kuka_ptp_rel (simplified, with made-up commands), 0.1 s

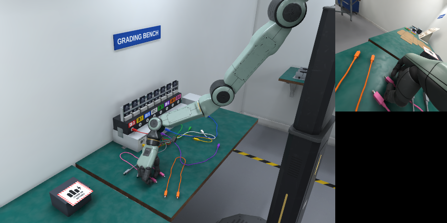R joints -38 26 39 44 -61 -81, 394 428 5, -16 -1 -99, -20 98 2, 13, tips 22 34 129, 24 79 130, 8 52 90, -13 48 80. Torso joints 838. Base. Camera -300 1133 860, 58 -68 -45, -75 -66 2

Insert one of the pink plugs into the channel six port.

PTP_REL {A1 -0.01, A2 0.49, A3 -1.43, A4 0.36, A5 0.68, A6 -0.75}
GRIP(12.7)
